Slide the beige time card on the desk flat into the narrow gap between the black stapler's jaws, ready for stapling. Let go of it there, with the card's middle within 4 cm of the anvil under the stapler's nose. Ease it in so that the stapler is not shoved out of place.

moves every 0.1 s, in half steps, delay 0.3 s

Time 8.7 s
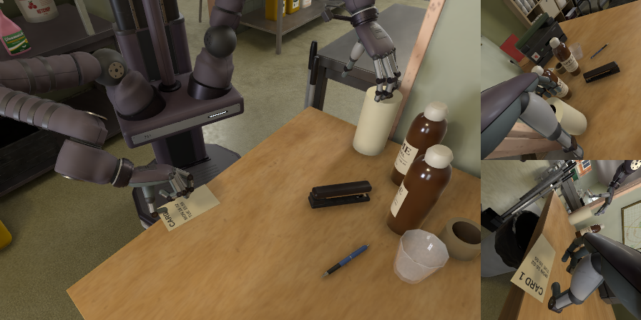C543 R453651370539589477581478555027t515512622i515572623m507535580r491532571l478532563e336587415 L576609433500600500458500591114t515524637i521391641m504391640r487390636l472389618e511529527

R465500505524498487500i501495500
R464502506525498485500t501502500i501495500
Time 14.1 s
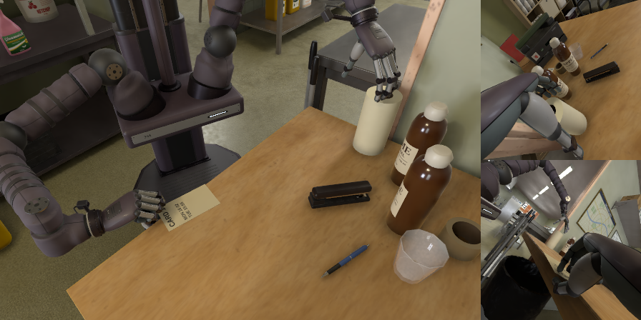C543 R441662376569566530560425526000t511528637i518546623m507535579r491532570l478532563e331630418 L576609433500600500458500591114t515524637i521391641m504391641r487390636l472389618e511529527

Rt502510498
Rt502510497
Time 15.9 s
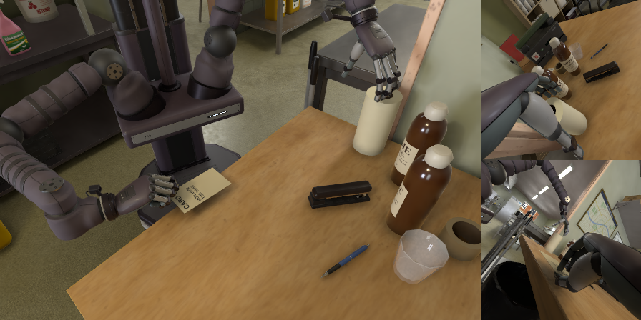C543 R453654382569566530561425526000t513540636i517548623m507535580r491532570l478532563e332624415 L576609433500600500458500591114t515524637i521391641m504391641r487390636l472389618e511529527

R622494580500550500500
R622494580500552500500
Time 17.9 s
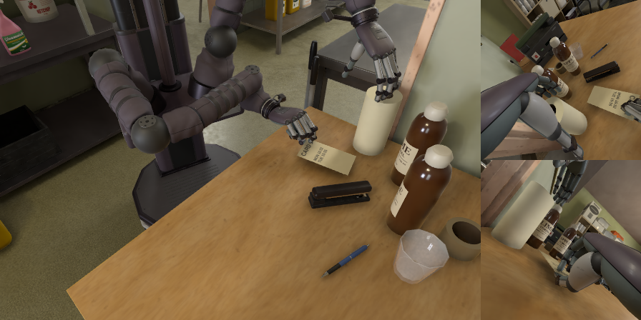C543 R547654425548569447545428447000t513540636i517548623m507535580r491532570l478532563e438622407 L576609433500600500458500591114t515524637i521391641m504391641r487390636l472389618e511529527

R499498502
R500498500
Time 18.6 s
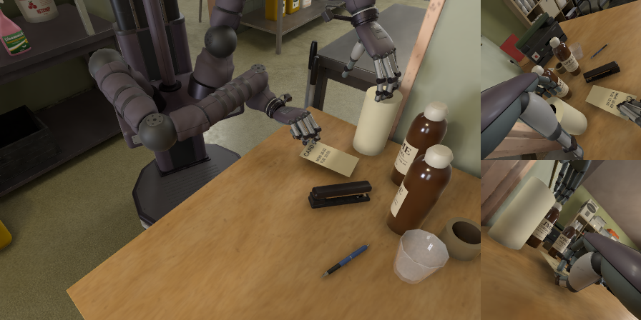C543 R549654425546570445543428446000t513540636i517548623m507535580r491532570l478532563e441623409 L576609433500600500458500591114t515524637i521391641m504391640r487390636l472389618e511529527

R515500463501506498500
R519502456501506498500e502508504
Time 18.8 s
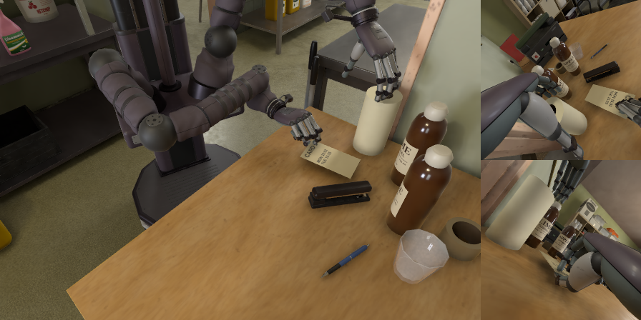C543 R549654423547569445542428445000t513540636i517548623m507535580r491532570l478532563e440623409 L576609433500600500458500591114t515524637i521391641m504391641r487390636l472389618e511529527

R523502451500506500500e502510504
R524502444500506500500
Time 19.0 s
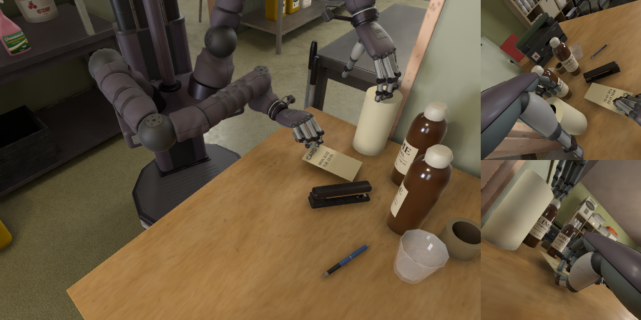C543 R550655421546570445541429443000t513540636i517548623m507535580r491532570l478532563e440623409 L576609433500600500458500591114t515524637i521391641m504391641r487390636l472389618e511529527

R525502443500506500500
R525502443498506499500
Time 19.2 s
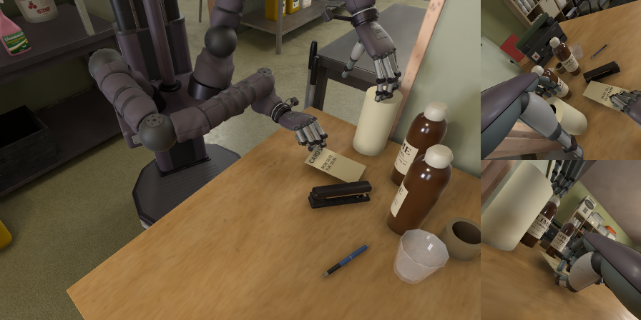C543 R552655417545570444540429443000t513540636i517548623m507535580r491532570l478532563e440623409 L576609433500600500458500591114t515524637i521391641m504391640r487390636l472389618e511529527

R525502443498506499500
R524504444498506499500
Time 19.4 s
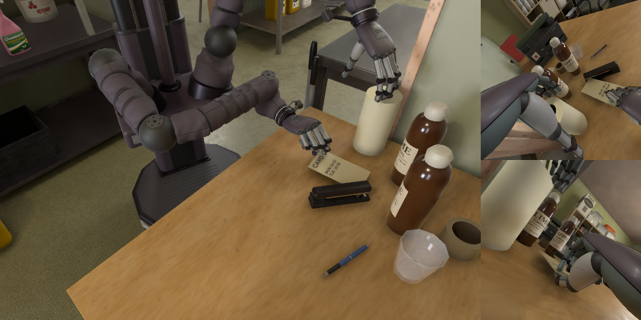C543 R554655413544570444539429442000t513540636i517548623m507535580r491532570l478532563e440624409 L576609433500600500458500591114t515524637i521391641m504391641r487390636l472389618e511529527

R524504444500506500500e508506507
R521506450
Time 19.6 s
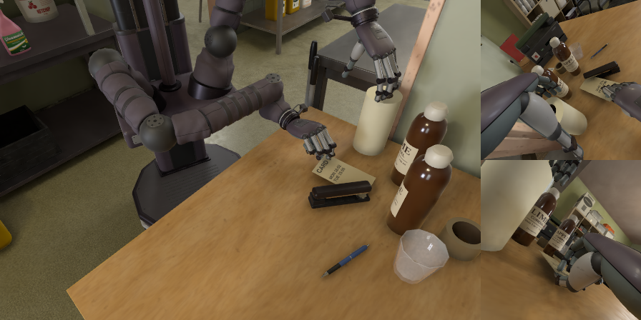C543 R556656408543570443538429441000t513540636i517548623m507535580r491532570l478532563e441624409 L576609433500600500458500591114t515524637i521391641m504391641r487390636l472389618e511529527

R517508456500504500500
R513508466
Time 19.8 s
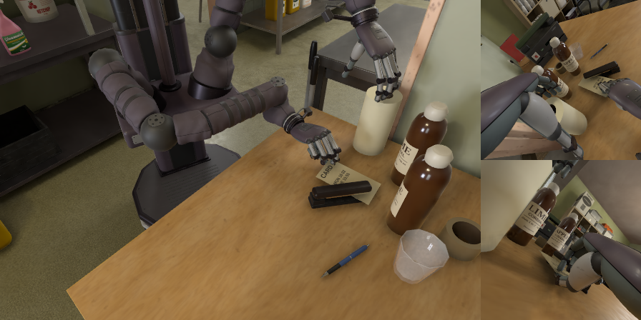C543 R558656403542570442537428441000t513540636i517548623m507535580r491532570l478532563e441623410 L576609433500600500458500591114t515524637i521391641m504391641r487390636l472389618e511529527

R510506476
hold
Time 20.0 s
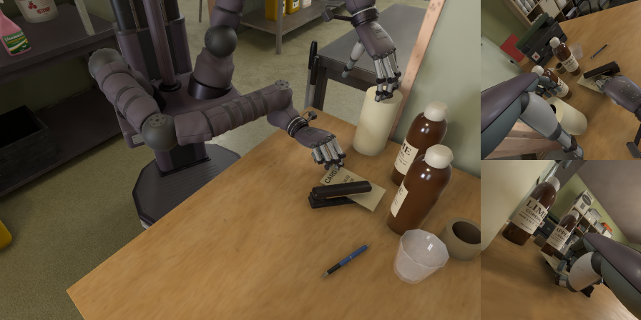C543 R560657399541570441537429440000t513540636i517548623m507535580r491532570l478532563e442624410 L576609433500600500458500591114t515524637i521391641m504391640r487390636l472389618e511529527

hold
R499498497
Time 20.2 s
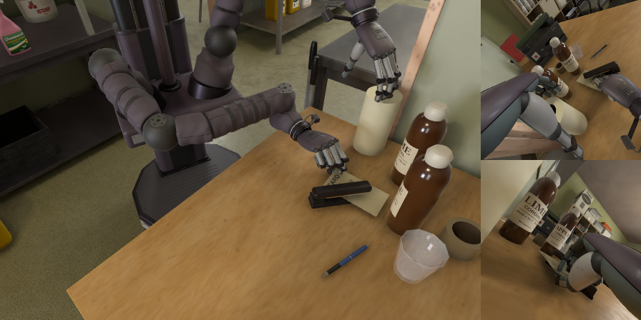C543 R561658396540570441536429440000t513540636i517548623m507535580r491532570l478532563e442624410 L576609433500600500458500591114t515524637i521391641m504391641r487390636l472389618e511529527

R498498499
hold
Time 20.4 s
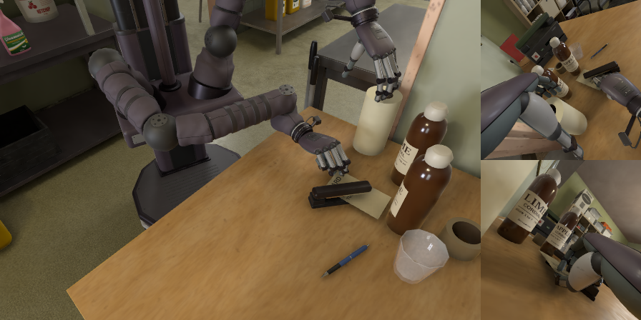C543 R562658395540570441536429440000t513540636i517548623m507535580r491532570l478532563e443624411 L576609433500600500458500591114t515524637i521391641m504391641r487390636l472389618e511529527

hold
hold
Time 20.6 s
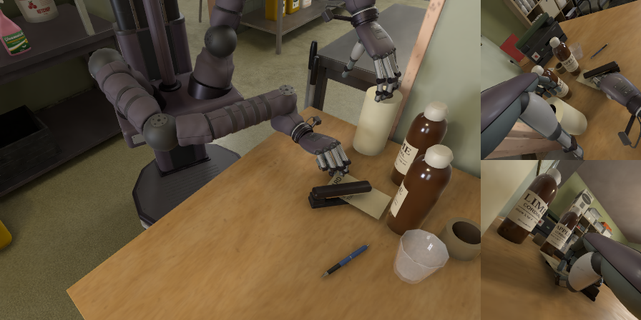C543 R562658395540570441536429440000t513540636i517548623m507535580r491532570l478532563e443624411 L576609433500600500458500591114t515524637i521391641m504391641r487390636l472389618e511529527

hold
R497496501
R496496500
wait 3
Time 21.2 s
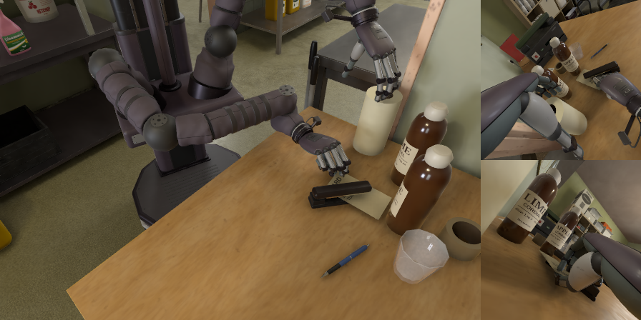C543 R562658395540570441536429440000t513540636i517548623m507535580r491532570l478532563e443624411 L576609433500600500458500591114t515524637i521391641m504391641r487390636l472389618e511529527

hold
R499494502t502462503i501497498r500500499l500500499
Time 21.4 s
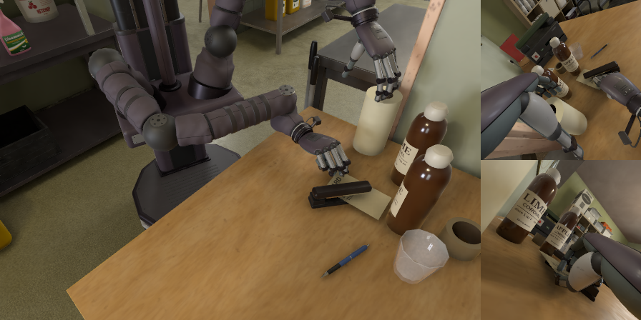C543 R562658394540570441536429440000t513540636i517548623m507535580r491532570l478532563e443624410 L576609433500600500458500591114t515524637i521391641m504391641r487390636l472389618e511529527

R498492503t502466503i501495497m500500497r500500497l500500497
R495490509t502475502i500503497m500500496r500500496
R490500520i498512499m500500496r500500496l500500497
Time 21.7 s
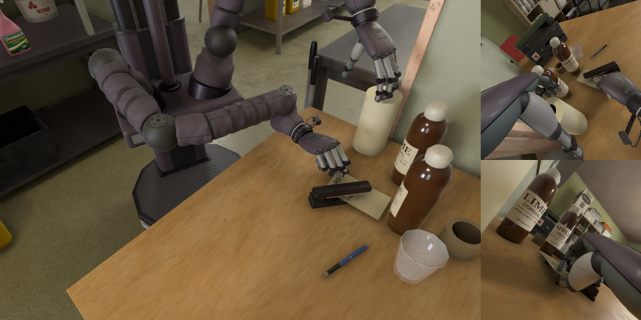C543 R562658394540570441536429440000t513540636i517548623m507535580r491532570l478532563e442624410 L576609433500600500458500591114t515524637i521391641m504391641r487390636l472389618e511529527

R483498532t500488501m500500496r500501496l500501497
R478492545i499507500m500500496r500501496l500501497e498504499
